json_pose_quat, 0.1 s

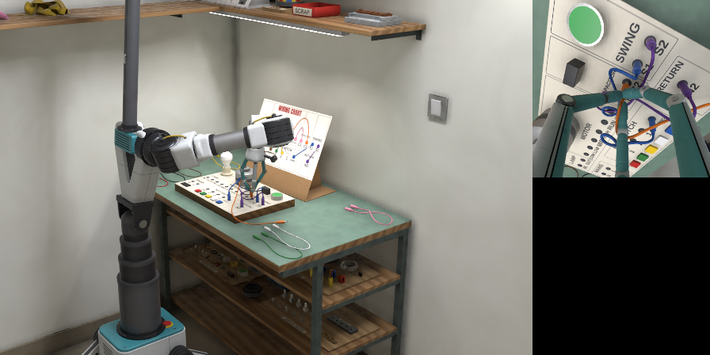R 497 -87 901, 5 22 -97, -100 9 -3, 3, tips 0 -3 200, 7 3 200, -10 8 200. Base. Camera -1127 -2284 1935, 57 74 -34, 79 -61 0
{"arm": {"position": [0.497, -0.087, 0.901], "rotation": [0.093, -0.671, 0.732, 0.067], "gripper": 0.003, "thumb": [0.000, -0.003, 0.200], "index": [0.007, 0.003, 0.200], "middle": [-0.010, 0.008, 0.200]}, "base": [0.000, 0.000, 0.000]}

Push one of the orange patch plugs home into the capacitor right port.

{"arm": {"position": [0.497, -0.086, 0.901], "rotation": [0.094, -0.670, 0.733, 0.069], "gripper": 0.000, "thumb": [0.000, 0.006, 0.196], "index": [-0.007, -0.003, 0.195], "middle": [-0.001, 0.001, 0.196]}}
